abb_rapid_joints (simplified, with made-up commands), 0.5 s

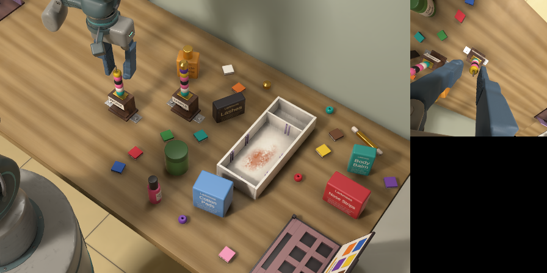R joints -17 20 123 0 37 -3, 450 125 148, 0 0 -100, -35 94 0, 32. Torso joints 178. Base. Camera -119 -652 1176, 44 39 -81, 66 -75 0
MoveAbsJ [-16.7,20.0,122.6,-0.3,37.2,-3.3], v10, fine, tool0;
g_MoveTo 31.7;
Set_torso [177.6];
Set_base [0.0,0.0,0.0];

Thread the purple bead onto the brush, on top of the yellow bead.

MoveAbsJ [-8.7,11.0,127.5,-0.2,41.3,-11.4], v200, fine, tool0;
Set_base [0.1,0.2,0.0];
